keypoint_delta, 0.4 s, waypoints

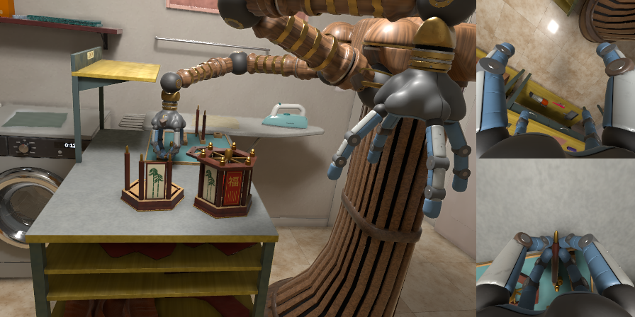R -235 488 1365, 0 100 -10, -68 7 73, 19, tips 0 -20 178, 19 2 178, 2 19 177, -20 -2 177. L 296 203 570, 0 100 0, -2 0 100, 195, tips 0 110 179, 110 0 179, 0 -110 179, -110 0 179. Base. Camera 544, 3 33 94, 99 -10 0

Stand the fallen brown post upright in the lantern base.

R499488499491501511511499489t500507496i492492496m492493496r509507495 L500500500 B500500500
